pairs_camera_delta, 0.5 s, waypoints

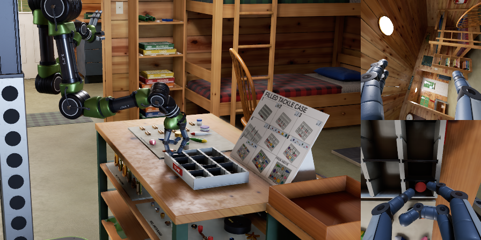R -22 117 2122, -2 97 25, -89 9 -45, 3, tips 0 -21 146, 12 20 147, -12 -22 97. L -424 -504 2932, 35 -51 78, 9 85 51, 126, tips 0 75 145, 12 -74 147, -12 -74 147. Base. Camera 718, 1 -97 -26

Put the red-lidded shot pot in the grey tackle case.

R: position x=+0 y=-1 z=+0 grip=+10 thumb thumb_x=+0 thumb_y=-9 thumb_z=+1 index index_x=+0 index_y=+1 index_z=-1 middle middle_x=+0 middle_y=+0 middle_z=+0 | L: position x=+0 y=+0 z=+0 rotation rx=+0.1 ry=+0.0 rz=+0.0 index index_x=+0 index_y=+0 index_z=+0 middle middle_x=+0 middle_y=+0 middle_z=+0 | base forward=+0 left=+0 turn_left=+0.0
